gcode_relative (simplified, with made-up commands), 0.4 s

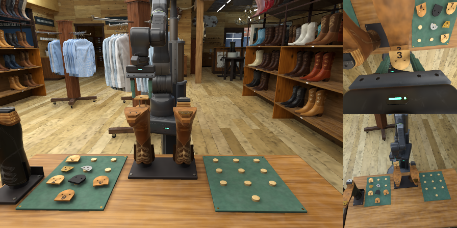R 429 45 1022, 0 -1 -100, 28 -96 1, 56. Base. Camera 1266 435 1209, -92 -29 -28, -30 95 -1

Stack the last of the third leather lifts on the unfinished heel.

G91 G1 X0.0 Y1.0 Z-5.9 A0.0 B0.0 C0.0 S45.7
